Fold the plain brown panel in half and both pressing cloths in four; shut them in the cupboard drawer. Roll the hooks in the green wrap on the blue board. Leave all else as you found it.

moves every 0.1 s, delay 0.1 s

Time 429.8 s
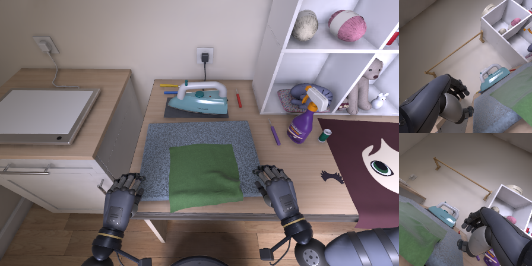C550 R544630315476558578483419556027t515526624i521568625m504568625r487569621l472570609e625578262 L453629308513558580491581442027t515474624i521433625m504432625r487431622l473430609e396605195 E500550

R513486519494498494500 L471479504493497501500e485483495
R511490528494498491500 L467478507493496501500i500499500m500499500l499499500e474477504
R510493533493499489500 L465478508493496501500e464470513
R510494533493499488500 L464479508492496500500e459462519
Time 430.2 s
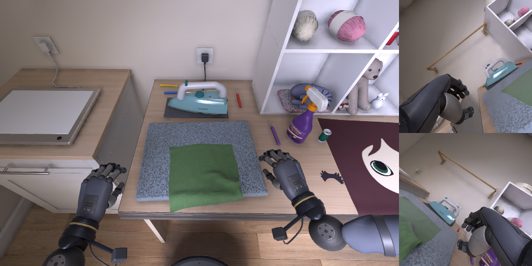C550 R550625324480567571474426562027t515526624i521569625m504568625r487569621l472570609e631567258 L440620310509566575492575434028t515475624i521432625m504431625r487431622l473429610e388596193 E500550

R511493532494498488500 L464480508492496500500
R511493529494498489500 L475486506494497500500
R507495518 L489494503
R502498506499500498500
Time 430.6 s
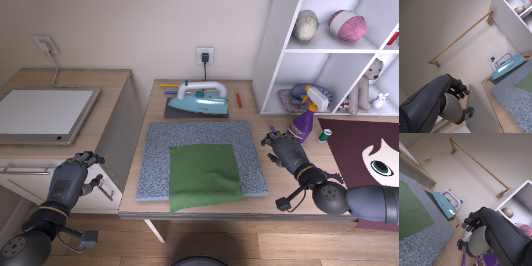C550 R555622336490576564461438568027t515526624i521569625m504568625r487569621l472570609e632560258 L428613312506573568495568427029t515475624i521431625m504431625r487431622l472429610e373580200 E500550

hold
hold
R491502503496501500500 L515505509496501501500t500501500r500499500
R482504507492502501500e491500524 L529510518492502502500e492521548
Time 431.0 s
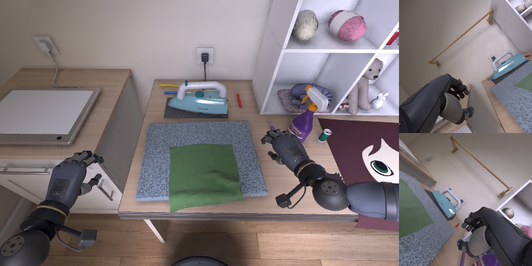C550 R555622337491577564461439569027t515526624i521569625m504568625r487569621l472570609e632560259 L428613313506573568496568427029t515475624i521431625m504431625r487431622l472429610e373580201 E500550

R477505510490502501500 L534512522490503502500e501532549
R477506509490502500500 L534512521489503502500e510536545
R478505507490502500500 L535510519489504502500e515535546
R479504506490502500500 L536509519490504502500e521534545
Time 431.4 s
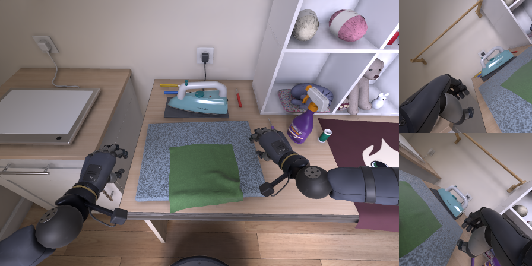C550 R544625340492586551464450579027t515526624i521569625m504568625r487569621l472570609e625560273 L444619322505584554489554417029t515475624i521431625m504431625r487430622l472429610e375596225 E500550

R478505507490502500500 L536510520490504501500e525533544
R478505508491502500500 L535511521490504501500e529529543
R478505508491502500500 L535511521490504501500e531525543
R478504508490502501500 L535510521490503502500e533521542
